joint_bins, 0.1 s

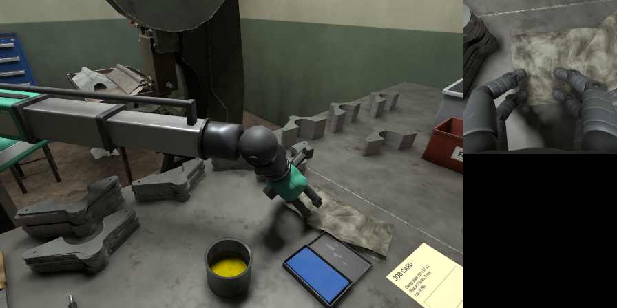R joints 8 184 183 28 -67 37, 1000 -28 786, 45 37 -81, 63 -78 0, 39, tips 18 -27 146, 18 28 147, -18 27 147, -18 -27 147. Torso joints 656. Camera 899 -538 1220, -12 85 -52, 99 14 -1

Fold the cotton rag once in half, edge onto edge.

128 129 129 126 127 129 79 128 128 128 128 128 128 128 128 128 128 128 128 128
